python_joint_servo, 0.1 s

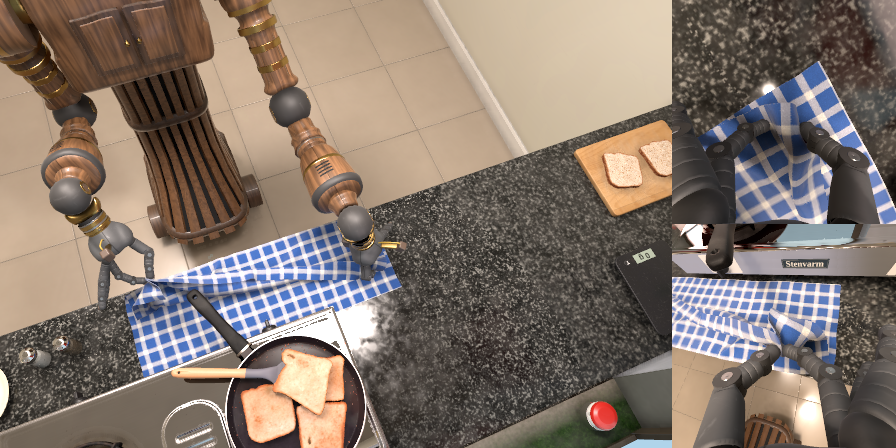R joints -3 -6 123 12 -78 77, 546 -155 112, 66 27 -70, 26 -96 -12, 1, tips 0 -13 145, 23 100 131, 0 5 147, -23 96 135. L joints 34 8 66 -7 -89 140, 677 370 24, 18 25 -95, 82 -58 0, 33, tips 0 26 145, 23 -103 129, 0 -24 147, -23 -103 129. Torso joints 828. Camera 976 56 1257, -32 20 -93, 37 93 7
right.servo_j([-0.058, -0.096, 2.155, 0.210, -1.364, 1.349])
right.gripper.move(0.001)
right.move_thumb(0.000, -0.013, 0.145)
right.move_index(0.023, 0.100, 0.131)
right.move_middle(0.000, 0.005, 0.147)
right.move_ring(-0.023, 0.096, 0.135)
left.servo_j([0.597, 0.141, 1.152, -0.125, -1.556, 2.447])
left.gripper.move(0.033)
left.move_thumb(0.000, 0.026, 0.145)
left.move_index(0.023, -0.103, 0.129)
left.move_middle(0.000, -0.024, 0.147)
left.move_ring(-0.023, -0.103, 0.129)
torso.move(0.828)

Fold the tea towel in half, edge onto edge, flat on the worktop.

right.gripper.move(0.000)
right.move_thumb(0.000, -0.012, 0.145)
right.move_middle(0.000, 0.004, 0.146)
right.move_ring(-0.023, 0.101, 0.130)
left.servo_j([0.596, 0.142, 1.152, -0.124, -1.556, 2.447])
left.gripper.move(0.024)
left.move_thumb(0.000, 0.022, 0.145)
left.move_middle(0.000, -0.019, 0.147)
